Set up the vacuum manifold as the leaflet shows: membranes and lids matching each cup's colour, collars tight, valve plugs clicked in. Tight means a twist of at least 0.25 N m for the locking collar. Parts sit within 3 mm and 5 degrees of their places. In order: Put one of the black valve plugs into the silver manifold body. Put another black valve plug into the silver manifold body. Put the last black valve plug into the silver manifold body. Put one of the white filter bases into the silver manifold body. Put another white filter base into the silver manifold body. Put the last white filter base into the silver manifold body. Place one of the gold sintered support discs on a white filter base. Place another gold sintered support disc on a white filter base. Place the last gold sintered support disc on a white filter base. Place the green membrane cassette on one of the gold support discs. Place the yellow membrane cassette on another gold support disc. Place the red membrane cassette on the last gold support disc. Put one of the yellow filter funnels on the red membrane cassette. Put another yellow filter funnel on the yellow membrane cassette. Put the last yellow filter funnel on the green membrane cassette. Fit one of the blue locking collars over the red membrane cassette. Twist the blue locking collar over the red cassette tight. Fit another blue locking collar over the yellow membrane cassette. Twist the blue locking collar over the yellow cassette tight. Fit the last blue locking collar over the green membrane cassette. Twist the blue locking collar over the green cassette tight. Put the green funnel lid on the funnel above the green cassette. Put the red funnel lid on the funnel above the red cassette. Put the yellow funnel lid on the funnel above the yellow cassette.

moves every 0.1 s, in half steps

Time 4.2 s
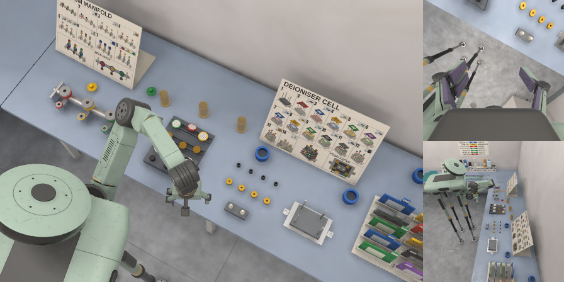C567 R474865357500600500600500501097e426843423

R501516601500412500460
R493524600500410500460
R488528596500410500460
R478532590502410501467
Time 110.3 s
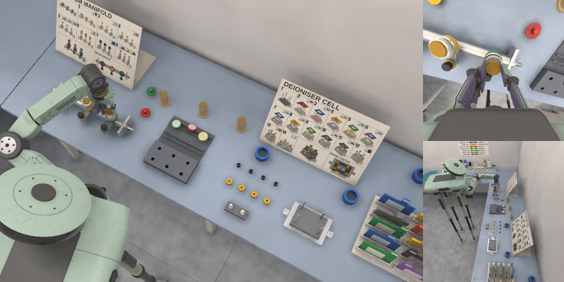C567 R389909461500600499598500480030e322863403

R500504500
hold
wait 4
R500502500
R500504500
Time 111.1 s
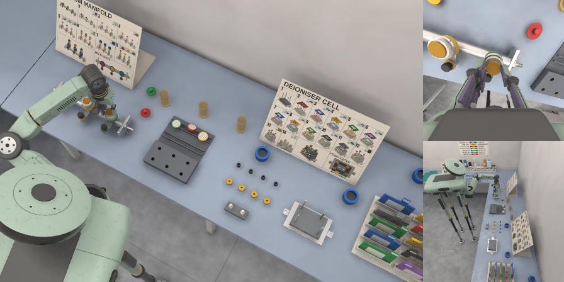C567 R389910461500600500598500480030e322863403

R500508500
R500510500
R500512500
R500508500
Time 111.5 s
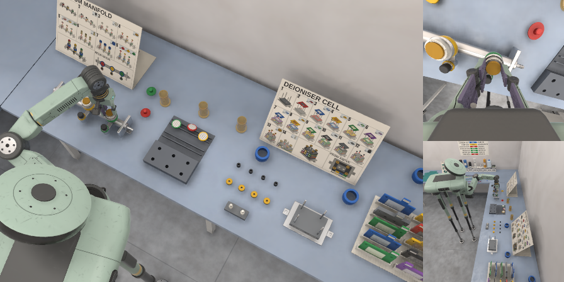C567 R389912461500600499598500480030e321864403

R500504500
hold
hold
R500502500500500500514
hold
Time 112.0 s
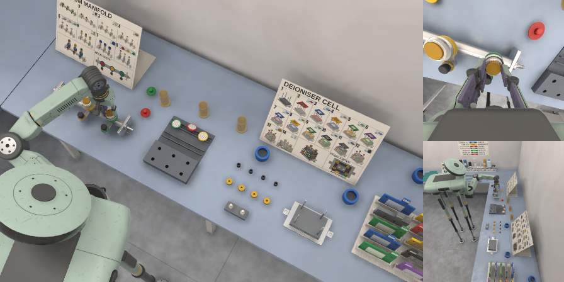C567 R389912461500600500598500480031e321865403

hold
hold
hold
hold
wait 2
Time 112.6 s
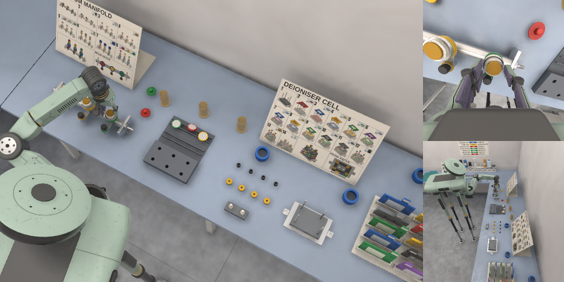C567 R389912461500600500598500480045e321865403

R500486500
R506472500500500500508
R533462498
R560462495
